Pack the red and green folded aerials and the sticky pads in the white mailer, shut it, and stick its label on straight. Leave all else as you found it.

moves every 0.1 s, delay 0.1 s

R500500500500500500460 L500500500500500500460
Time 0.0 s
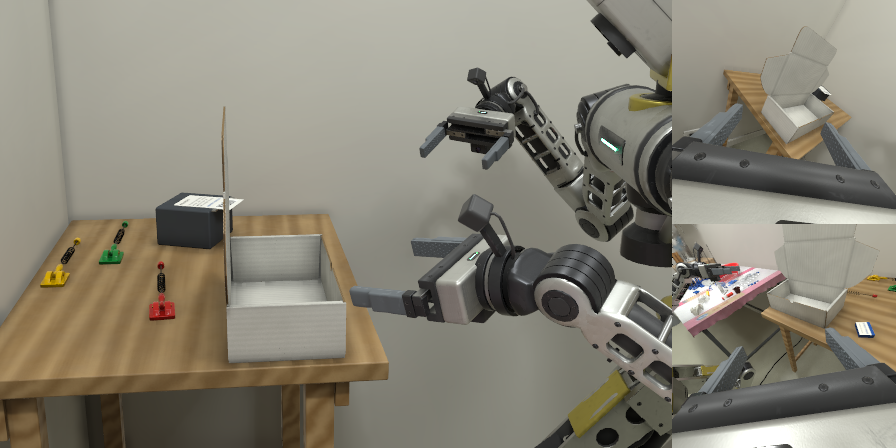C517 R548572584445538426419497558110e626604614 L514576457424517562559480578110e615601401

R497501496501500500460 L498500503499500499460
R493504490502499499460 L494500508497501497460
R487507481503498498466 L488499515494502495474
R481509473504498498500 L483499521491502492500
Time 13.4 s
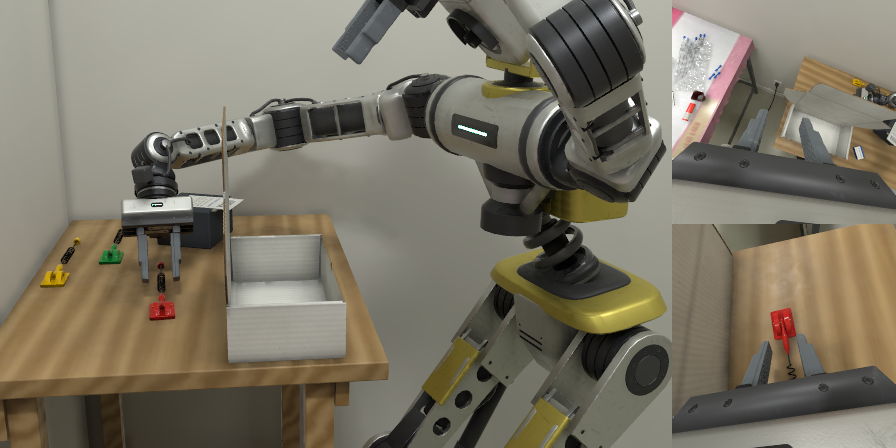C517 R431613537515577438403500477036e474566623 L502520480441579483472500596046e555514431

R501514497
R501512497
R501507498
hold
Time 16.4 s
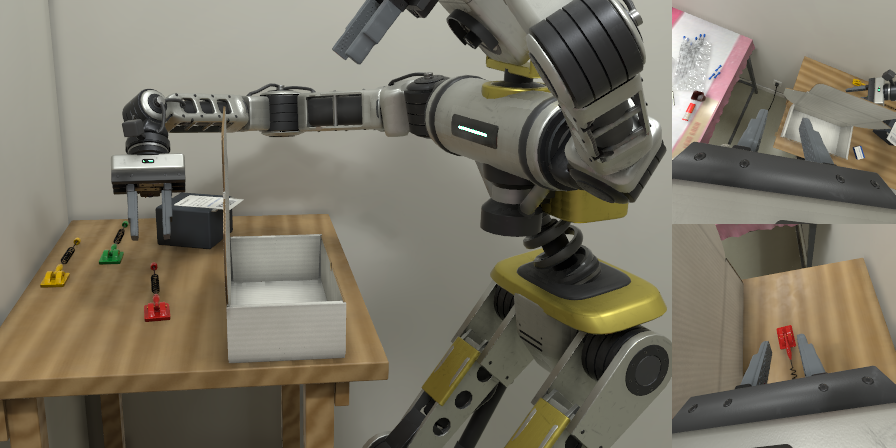C517 R429595535514577437403499477037e472560621 L502520480441579483472500596046e555514431

R501516501
R501508501501499500500
hold
hold
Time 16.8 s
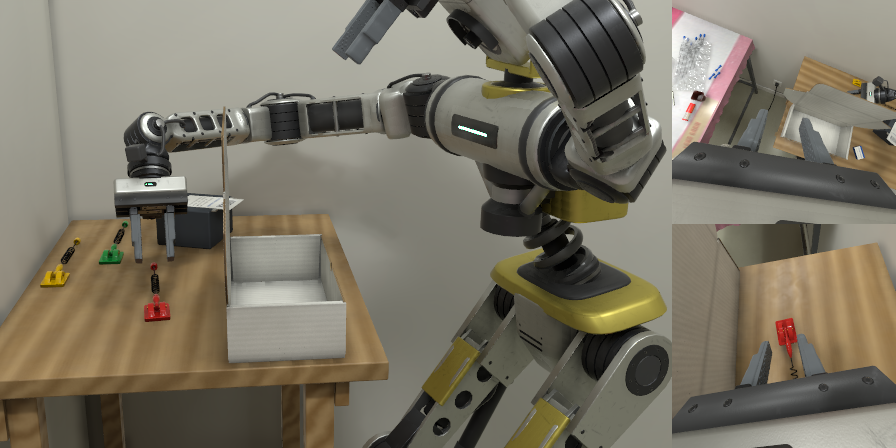C517 R430603536516577438403500475037e472563621 L502520481441579483472500596046e555514431

R500500500
R500502500
R500508499
R500516499
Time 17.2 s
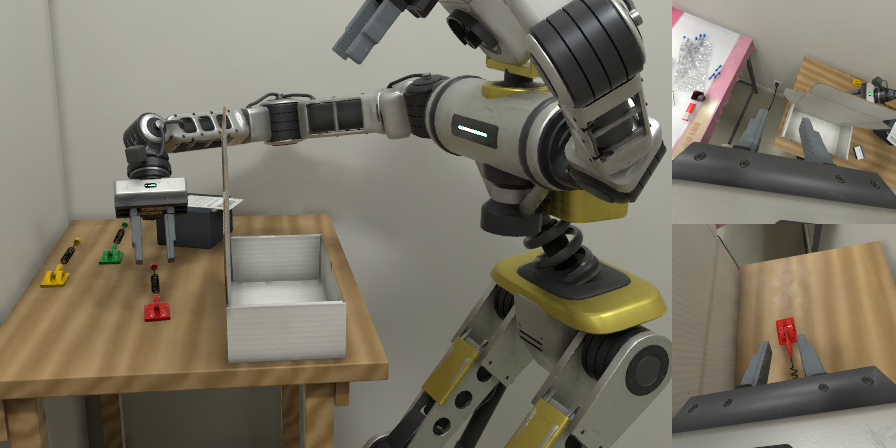C517 R430604536516577438403500475037e472563621 L502520480441579483472500596046e555514431

R500521498
R500523498
R500520497
R501516497
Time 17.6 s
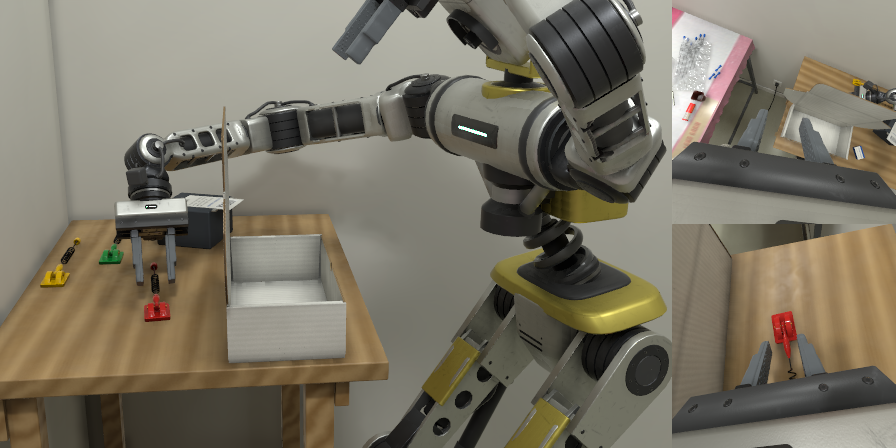C517 R430613535516577438403500475037e472567619 L502520480441579483472500596046e555514431

R501514497
R500512497
R500508498
hold
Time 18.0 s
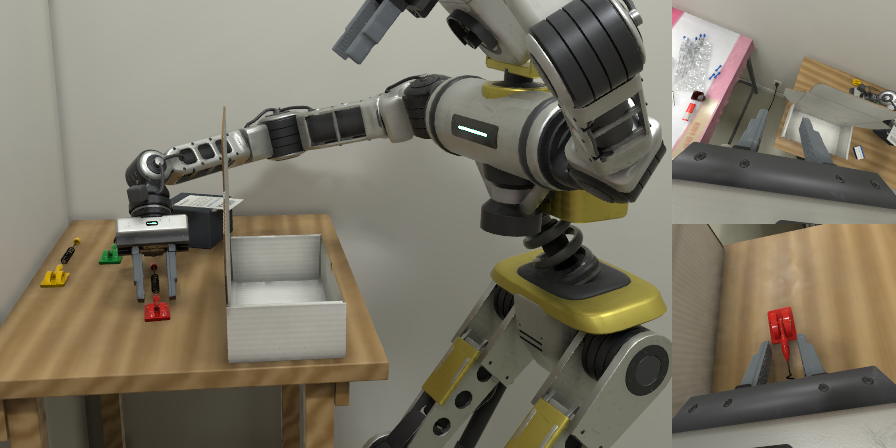C517 R430618533516577438403500475037e473569618 L502520480441579483472500596046e555514431

hold
R500499500500500500471
hold
hold
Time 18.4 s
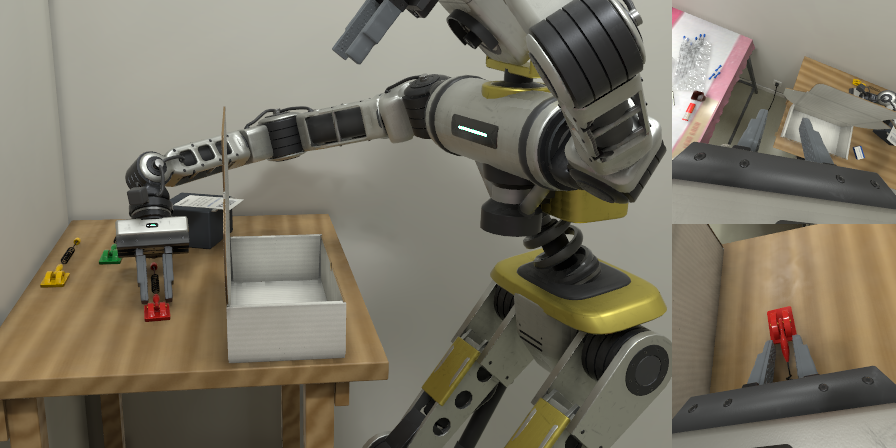C517 R430619533516577438403500475012e473570618 L502520480441579483472500596046e555514431

hold
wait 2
R500490499
R500478499
R500464499500501501500
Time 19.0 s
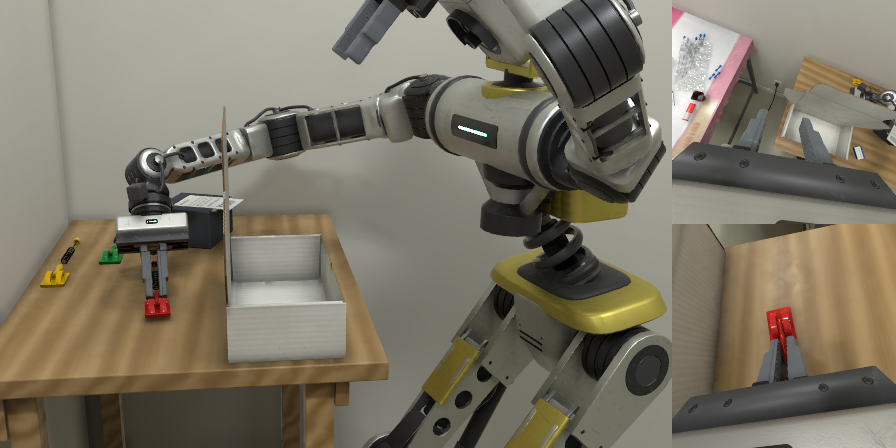C517 R430616533516577438403500475010e472569618 L501520480441579483472500596046e555514431

R500454499500502502500
R499449499500502503500
R499448498500502504500e499477505
R499447497500502505500e498476502
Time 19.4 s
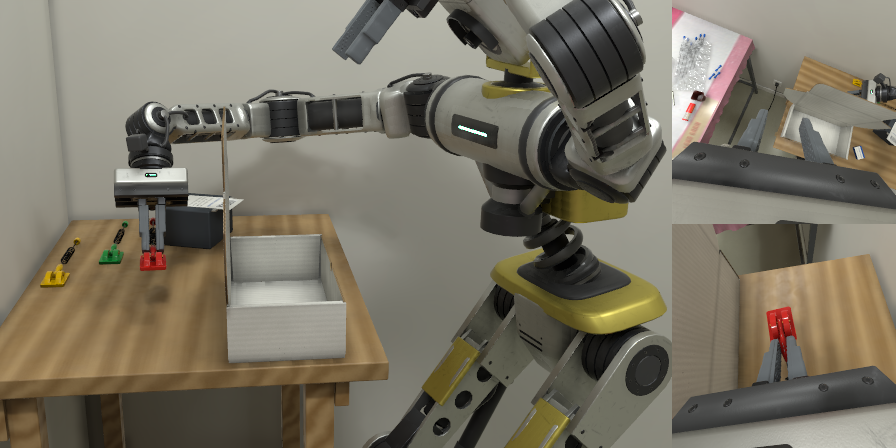C517 R430596533511577438403496477010e472562620 L502520480441579483472500596046e555514431

R500447497500502505500e499478501
R503448496499503505500
R506448495499503504500
R511449494499502504500
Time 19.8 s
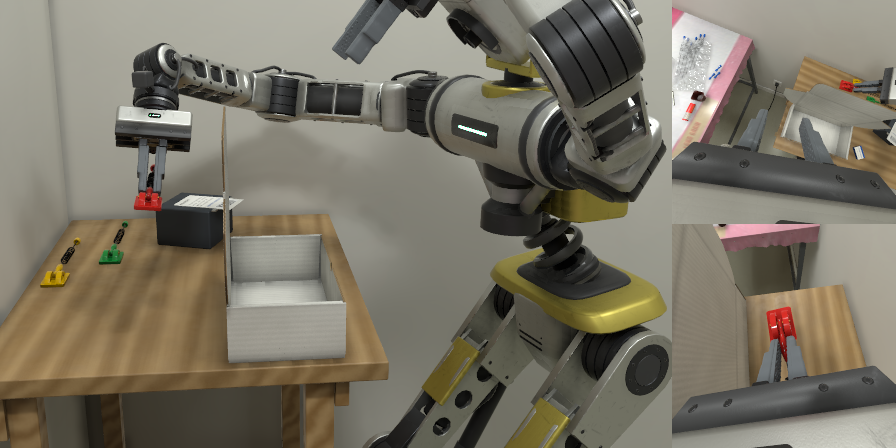C517 R430572531503577437402488482010e471552621 L502520481441579483472500596046e555514431

R517451492499502504500
R521453492499502503500
R525455491499502502500
R530458489499502502500
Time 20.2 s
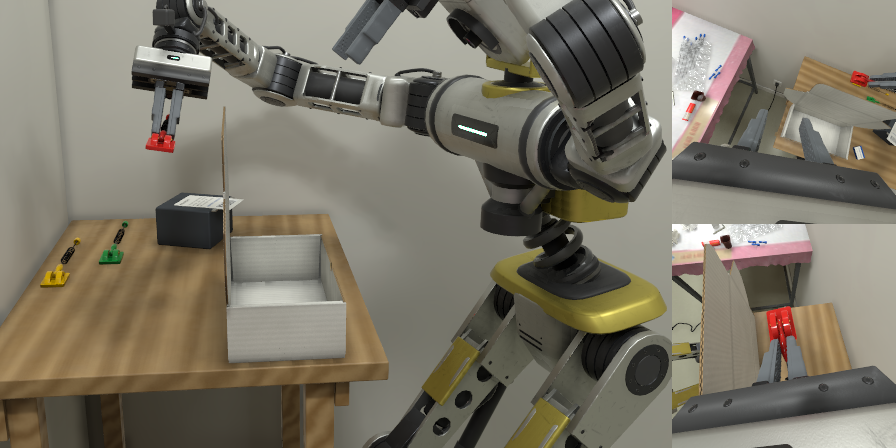C517 R438551528497577436403483485010e471544619 L502520480441579483472500596046e555514431

R535462488499502501500
R540470488499502501500e503481498
R543479488498502502500
R545495488
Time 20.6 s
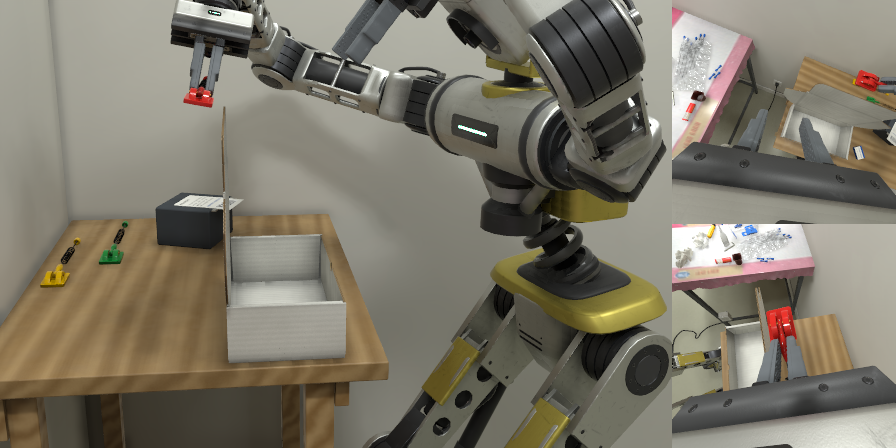C517 R454536523492575435403480489010e472535617 L502520480441579483472500596046e555514431

R545512489499501501500
R541527491500500501500
R535537493500500501500
R530543494
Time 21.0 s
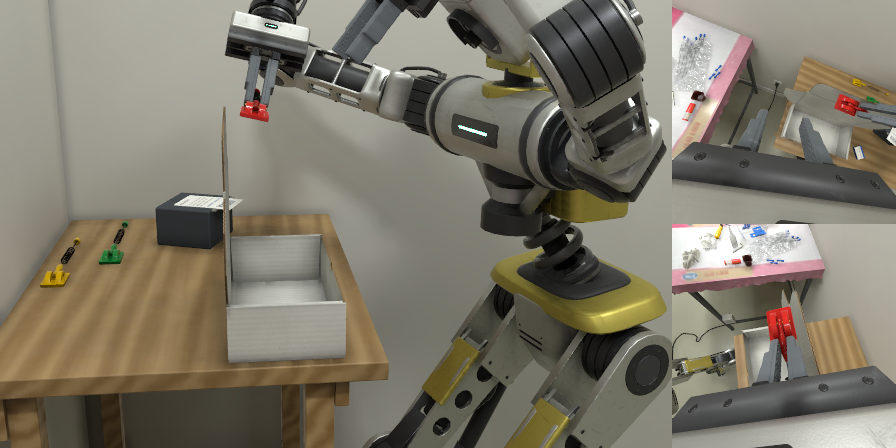C517 R473543518490575434403478490010e472534618 L502520480441579483472500596046e555514431

R526545494
R521548494501499498500e498513500
R515550493501499495500
R506550492501499492500
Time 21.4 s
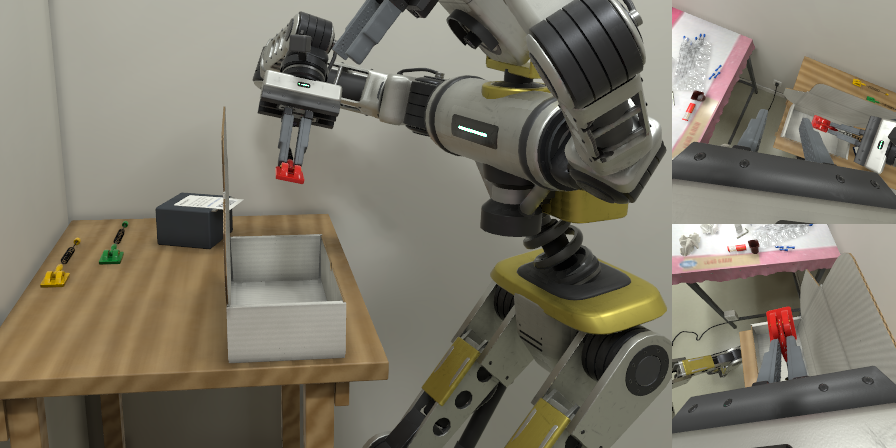C517 R484563515491575434403479490010e471540619 L502520480441579483472500596046e555514431

R498550491501498490500
R492549491502498489500
R489545493502499490500
R492535496501499493500
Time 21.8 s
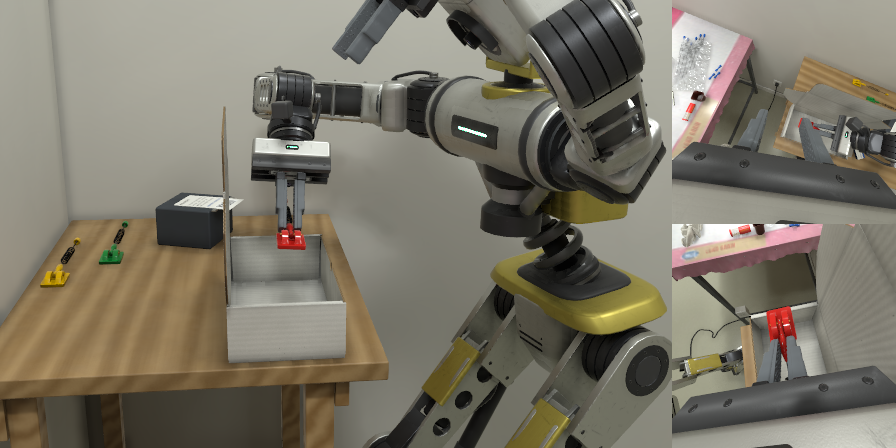C517 R482585512504577436401495487010e470551618 L502520480441579483472500596046e555514432

R496524498500499496500
R498512499
hold
hold
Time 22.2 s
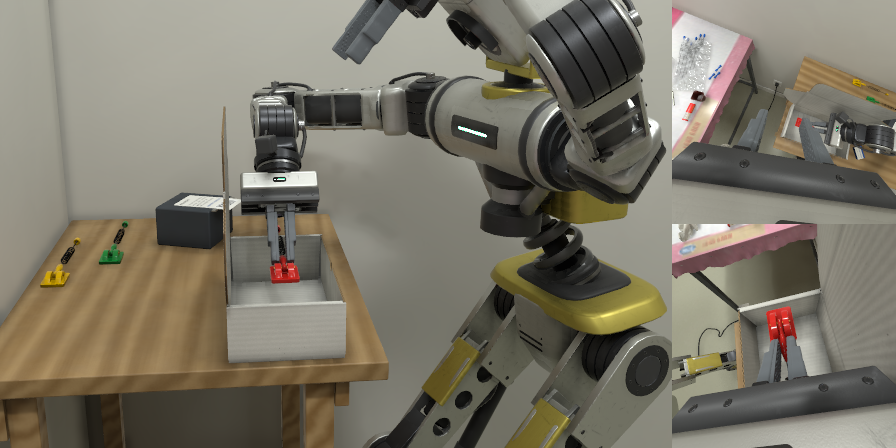C517 R481594511509577436401500486010e470557617 L502520480441579483472500596046e555514432

hold
hold
R500510500e500500500
R500522499
R500532500
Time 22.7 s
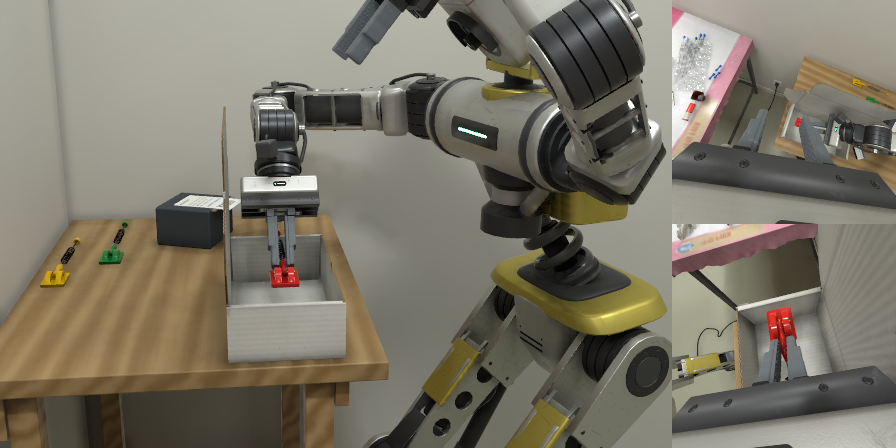C517 R481597511509577436401500486010e470557618 L502521480441579483472500596046e555514432

R500537500
R500535500
R501530500
R500522500
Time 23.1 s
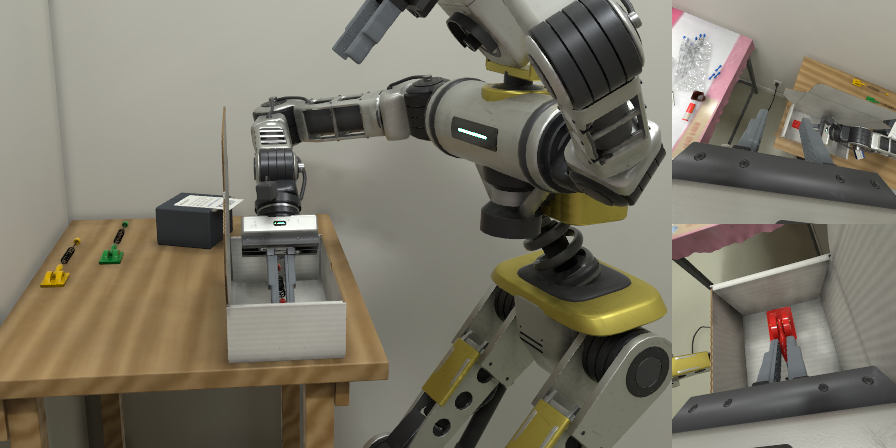C517 R481612510509577436401500486010e471564617 L502520480441579483472500596046e555514432

R500516500
R500508500
hold
hold
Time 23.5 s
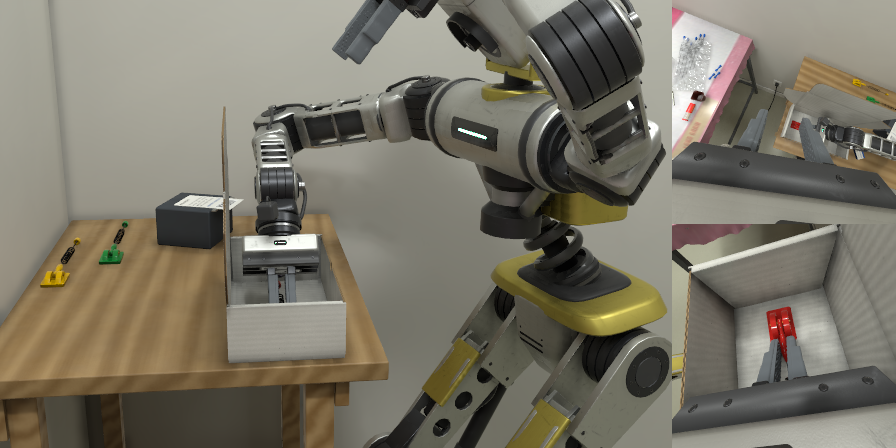C517 R481618510509577436401500486010e471567617 L502520480441579483472500596046e555514432

R500500501500501500511
hold
R500500500500500500500
hold
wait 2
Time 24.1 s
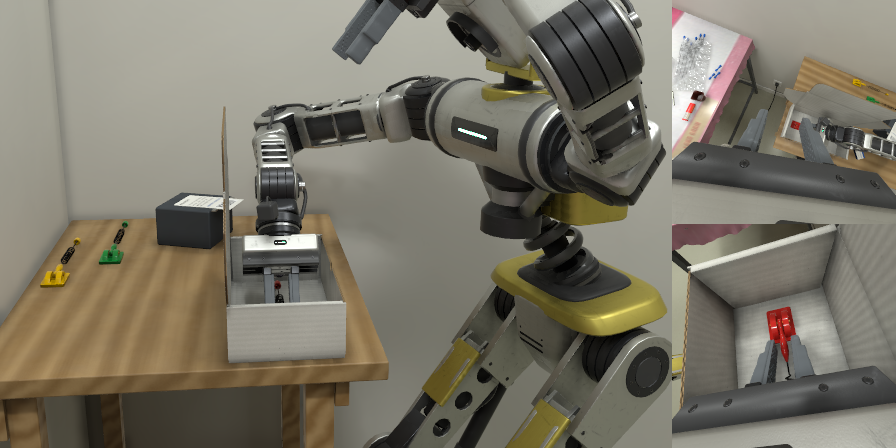C517 R481618511508577436401500487021e472568617 L502520480441579483472500596046e555514432

R501490500
R501479501
R501466504501500501500
R501458507503500501500e498476504
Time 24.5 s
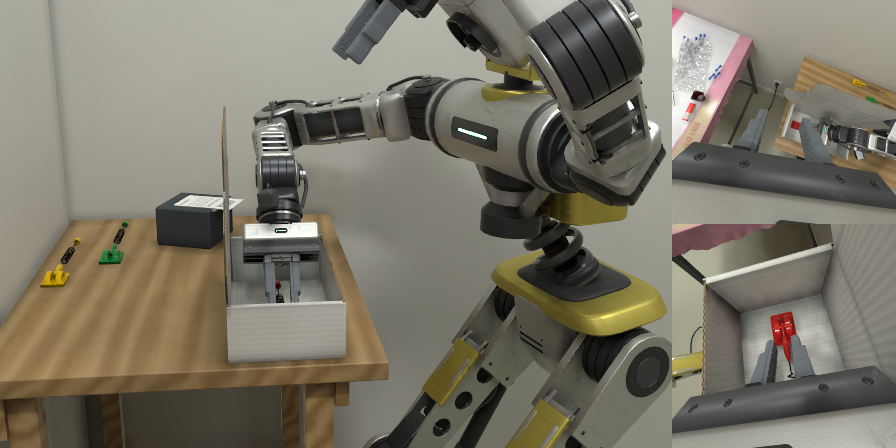C517 R481612511508577436401500487021e471566618 L502520480441579483472500596046e555514432

R503454512505501502500e498470504
R505454517506502503500
R507458525508502504500
R508462532511502506515
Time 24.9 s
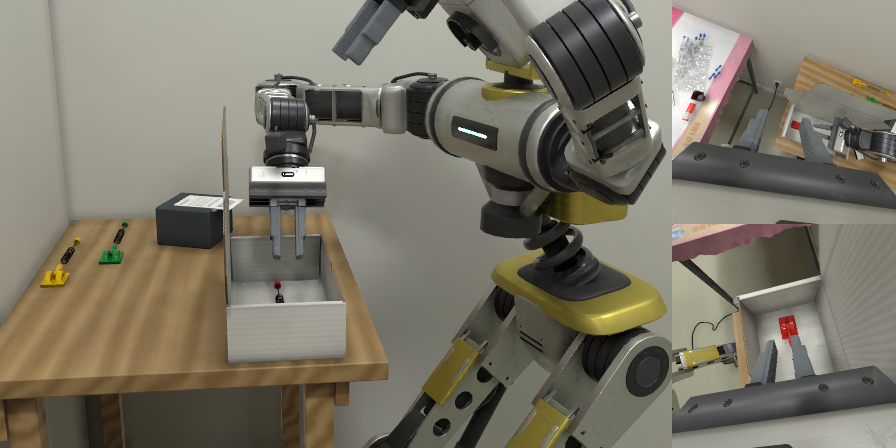C517 R482591517504582442401497489021e471554620 L501521480441579483472500596046e555514432

R509468538513503507500
R508472542514504508500
R501474545514504508500
R493474545513503507500
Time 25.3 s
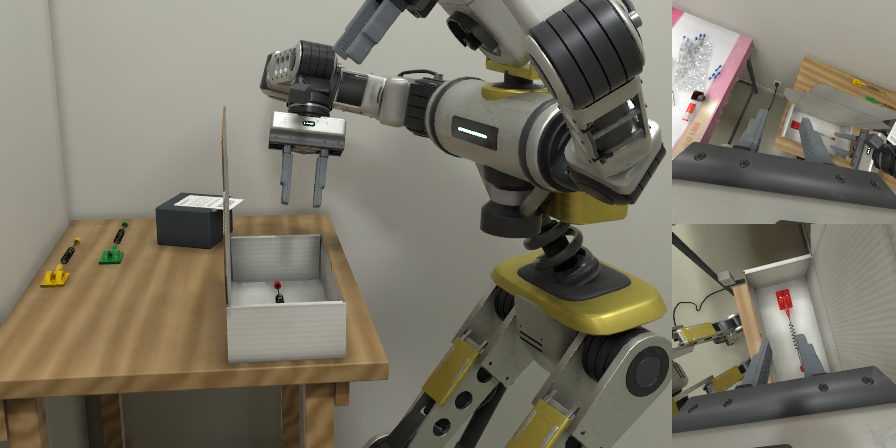C517 R486577534492591459401487492036e474543625 L502520480441579483472500596046e555514432

R485474543510503507500e516489523
R477475541508502506500e518493524
R470476537506502505500e517498522
R466478533504502505500e515501518
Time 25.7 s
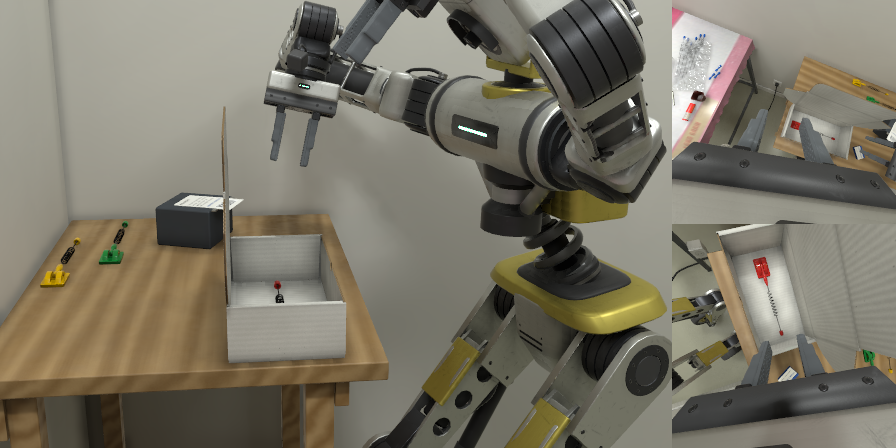C517 R478566553481594472403478494036e481538635 L502520481441579483472500596046e555514431

R463479531503501505500
R460481530503501504500
R458485529503501503500
R457489527504500503500
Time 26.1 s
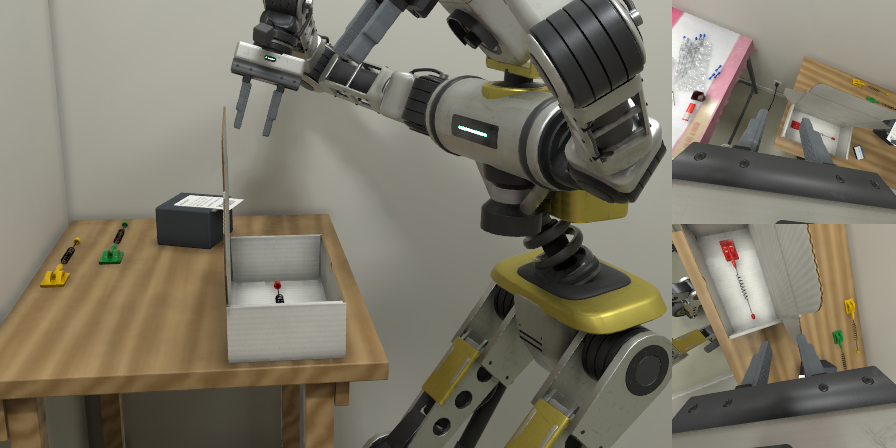C517 R462557567475594477404473494036e487539642 L502520480441579483472500596046e555514431

R456495526505500502500
R454503524506500501500
R454512521507500500500
R456520518509500499500
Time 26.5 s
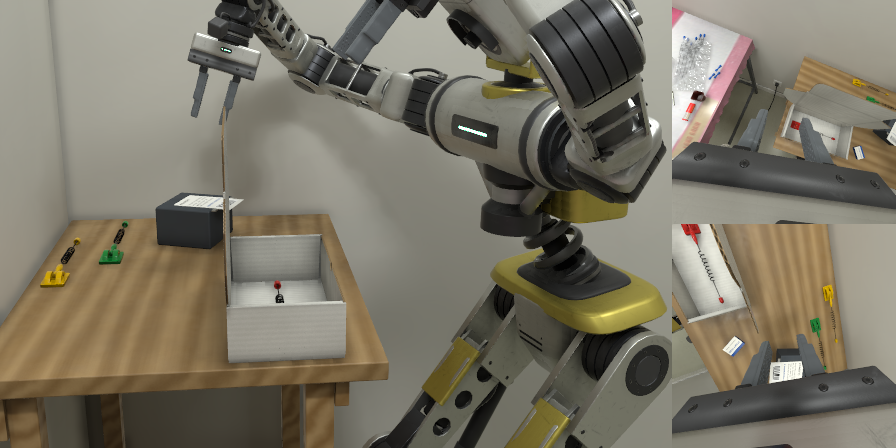C517 R442556578473595484404472492036e487540642 L502520480441579483472500596046e555514431

R458526514510500498500
R460530513510500497500e487501485
R461533513510500496500e486499482
R462534512510501495500
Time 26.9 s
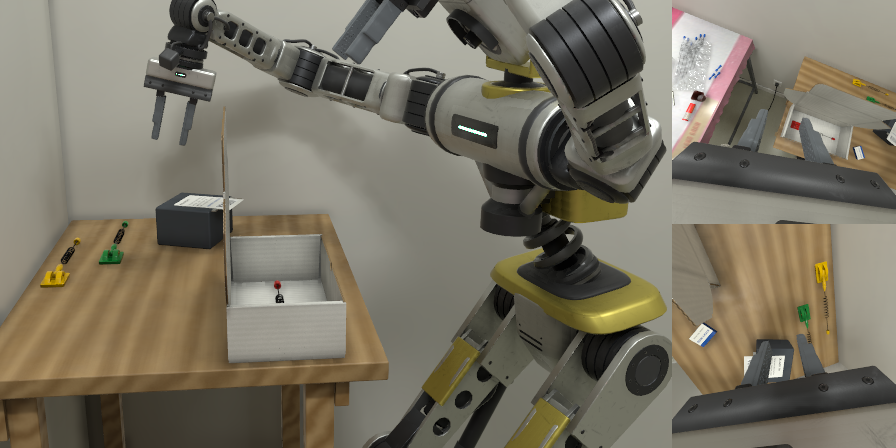C517 R424568585478598497403478488036e482541637 L502520480441579483472500596046e555514431

R463534512510501494500
R465536512510500494500
R466538512510500494500
R468539512509501494500
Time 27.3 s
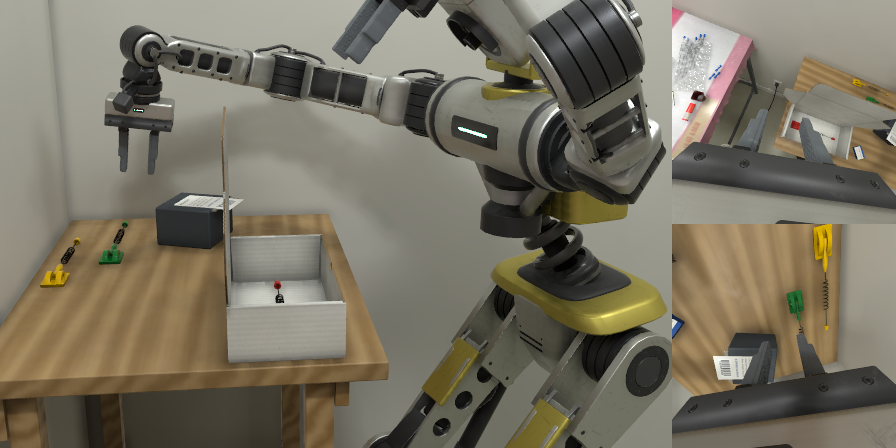C517 R409583591488599512401490486036e474543626 L502520481441579483472500596046e555514432

R472539510508501495500
R477539509507500496500
R485532506505500498500
R492523503
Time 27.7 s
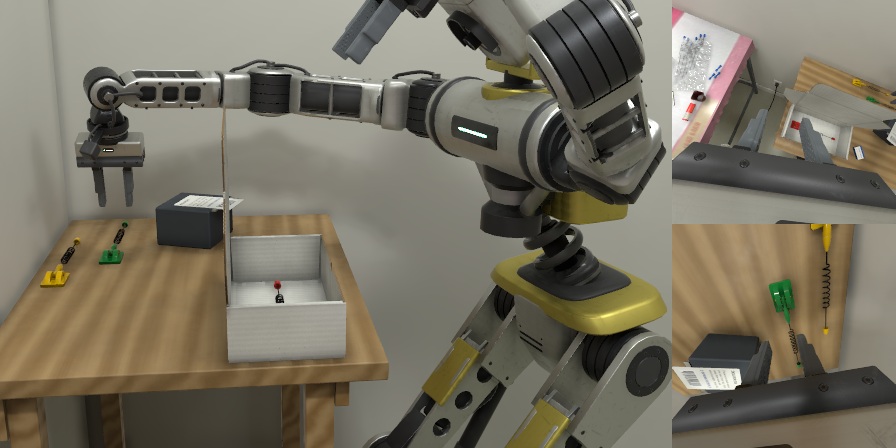C517 R398599596497597523401500487036e468547610 L502520480441579483472500596046e555514432

R496512501501500500500
R499505500
R500501499
hold
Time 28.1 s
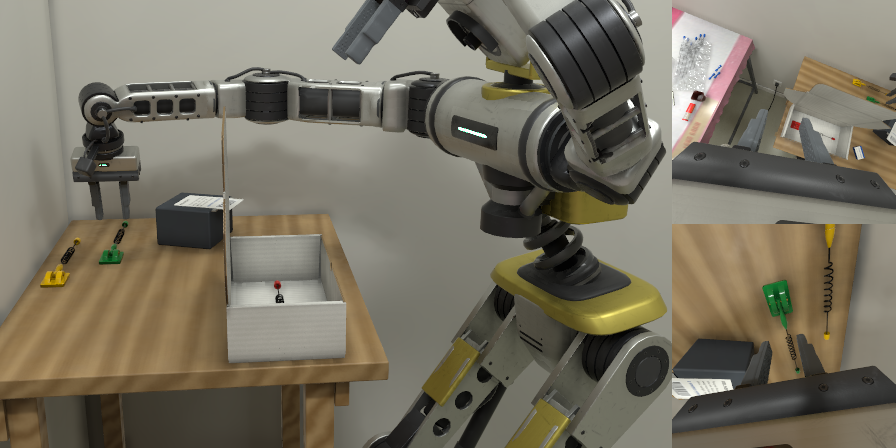C517 R397604596497597524401500487036e466550606 L502520480441579483472500596046e555514432

R499501500
R499508500
R499516501500499500500
R498522501
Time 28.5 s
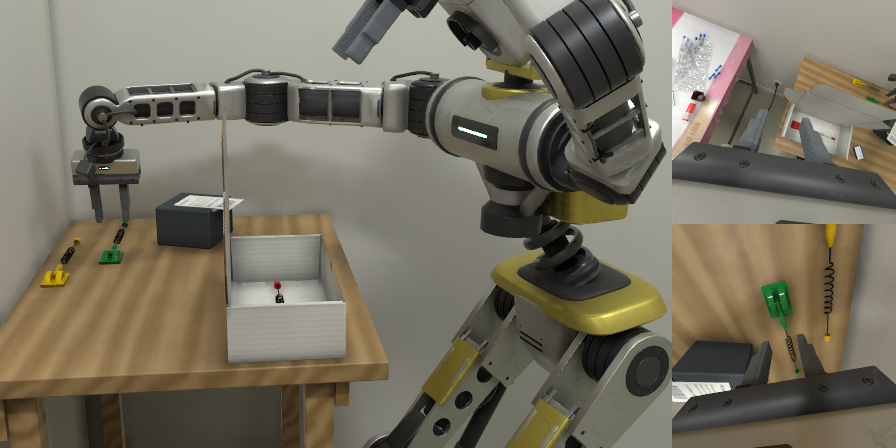C517 R396606596497597524401500487036e466551606 L502520480441579483472500596046e555514432

R498523502500499500500
R499520501
R499517501
R500515501
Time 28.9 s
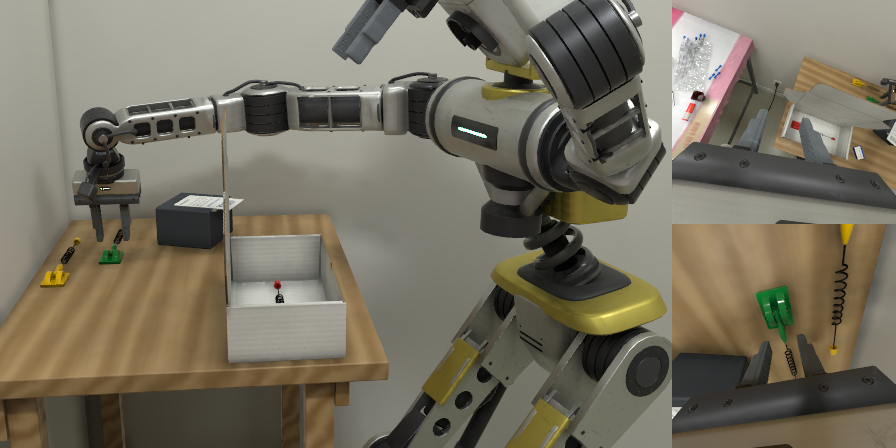C517 R396615597497597524401500486036e466555605 L502520480441579483472500596046e555514432

R500512502
R500507501
hold
hold
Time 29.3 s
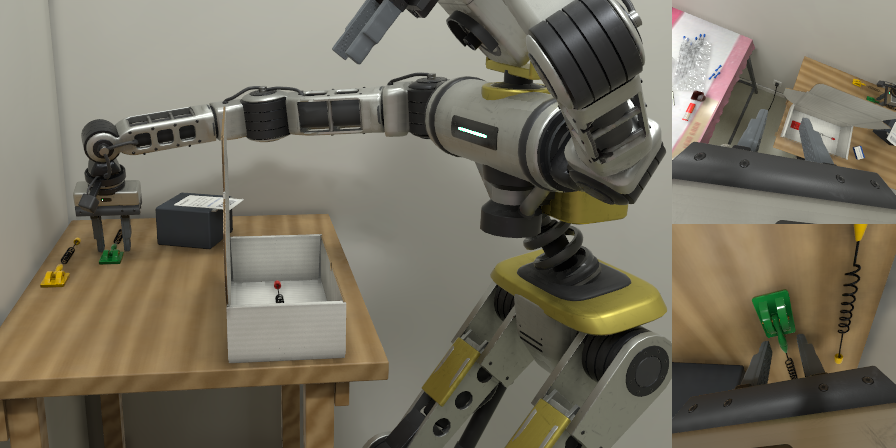C517 R396620597497597524401500486036e466558604 L502520480441579483472500596046e555514432

R500500500500500500472
hold
hold
hold
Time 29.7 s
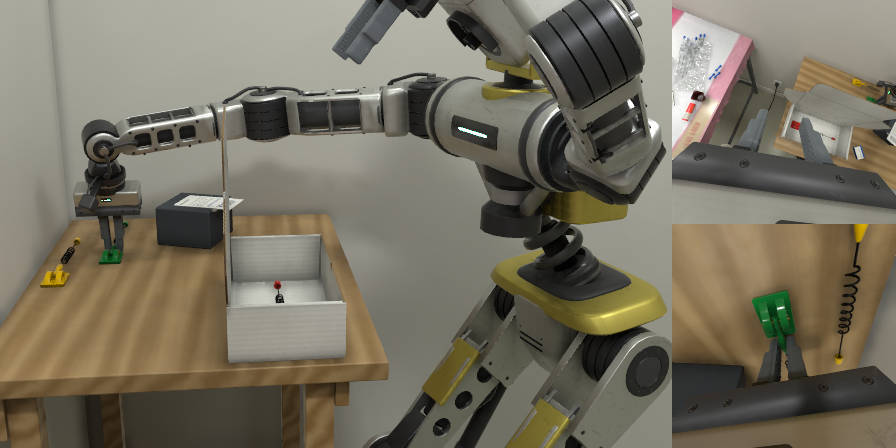C517 R396620597497597524401500486010e466558604 L502520480441579483472500596046e555514432

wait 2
R500490500
R501478500499500501500
R504466498497499503500
R507458496496499505500
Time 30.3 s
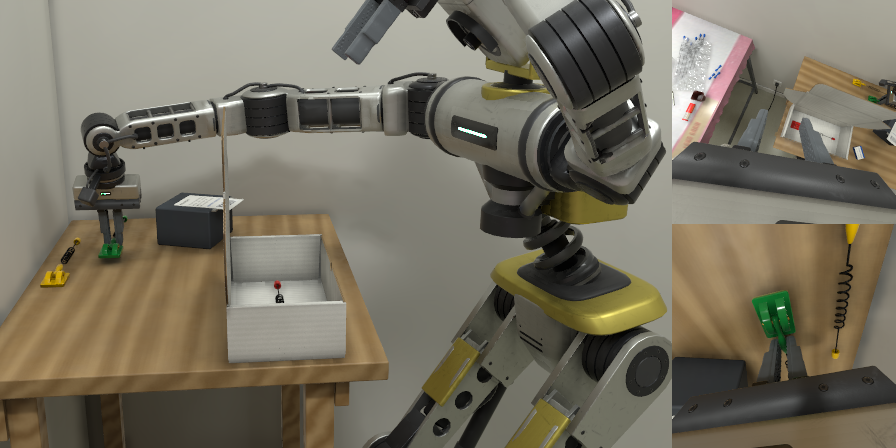C517 R396615597496597523401500485010e467555606 L501520480441579483472500596046e555514432

R511453494494498507500
R515452492491498509500
R521455492491498509500
R526458492493498508500
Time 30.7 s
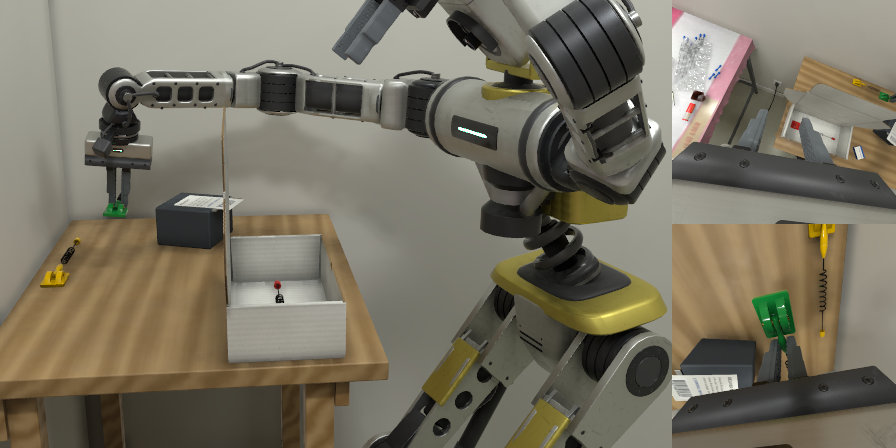C517 R400595595485598514402487483010e472548622 L502520480441579483472500596046e555514432

R530460493495498507500
R534462495496499505500
R536464497497499503500
R538466498499499502500
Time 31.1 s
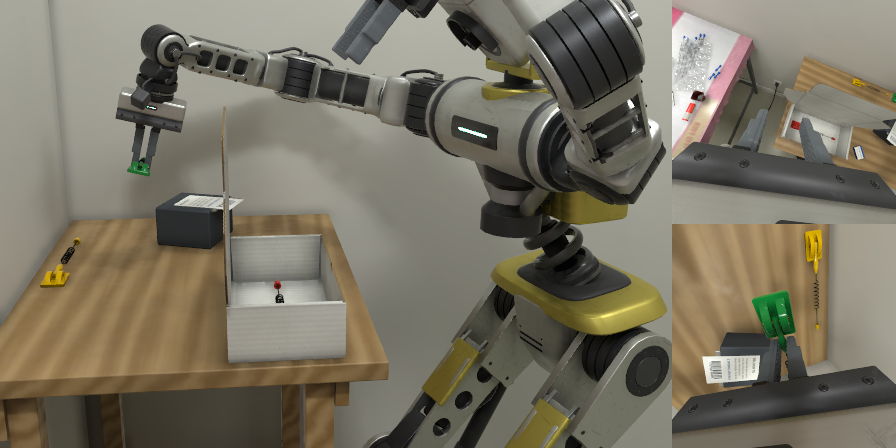C517 R413577592474596505405475483010e480544635 L502520480441579483472500596046e555514432

R539467498500500501500
R540469497500500501500
R542472494
R544476492500500500500e508491507
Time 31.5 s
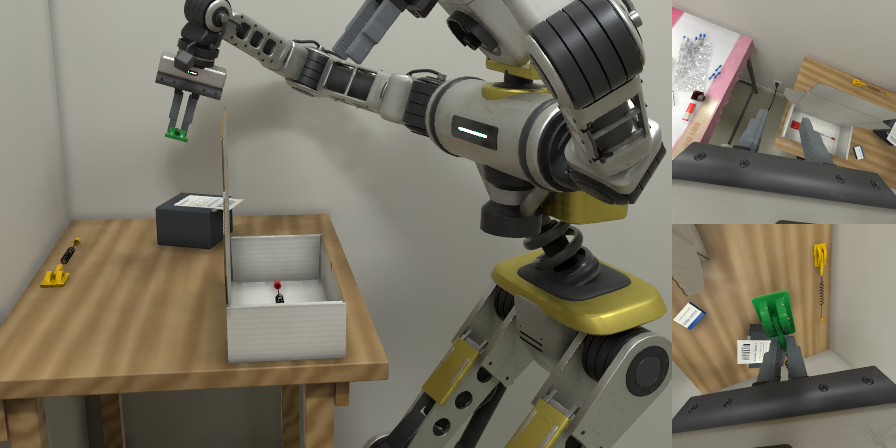C517 R430563591470595504406471482010e485542641 L502520480441579483472500596046e555514432

R546482487
R547488482
R545496477500501499500
R544503473e497487494
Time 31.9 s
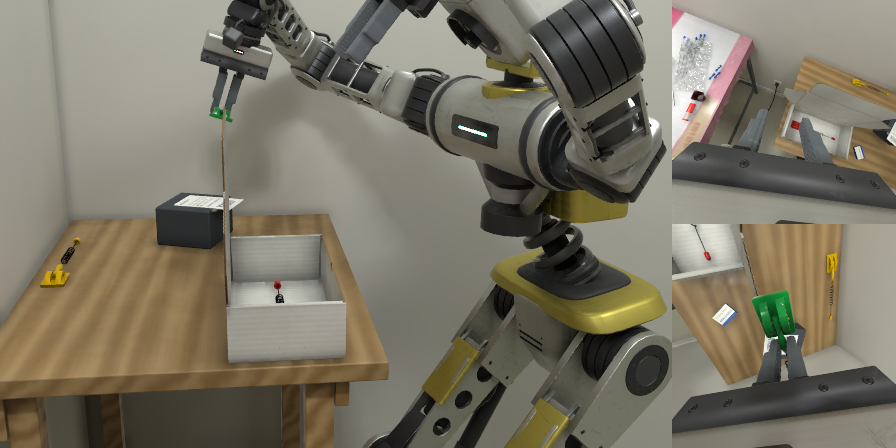C517 R450555586469595504406470482010e488538643 L502520481441579483472500596046e555514431

R542511470499500498500e496484491
R539515468499501497500e491485485
R536518465e487483479
R534519463e486479472
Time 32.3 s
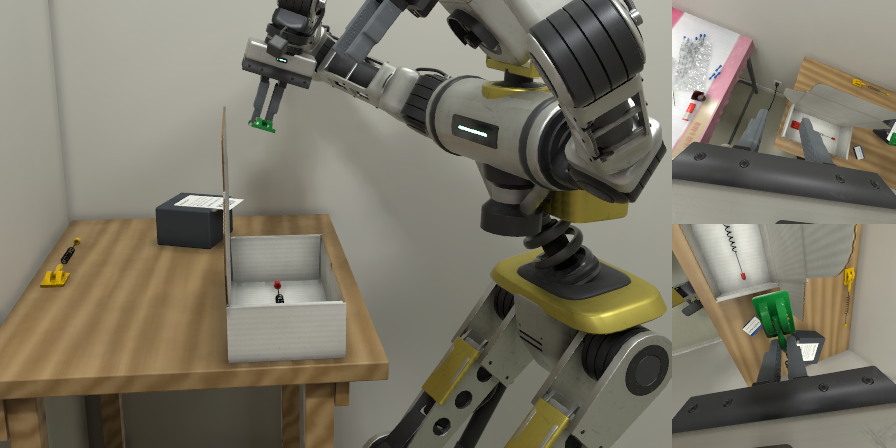C517 R468558574470595504406471484010e485532638 L502520481441579483472500596046e555514431

R532518461500500498500e483479465
R530517460501501497500e480481456
R528517459e482482449
R527517458501501498500e485484445
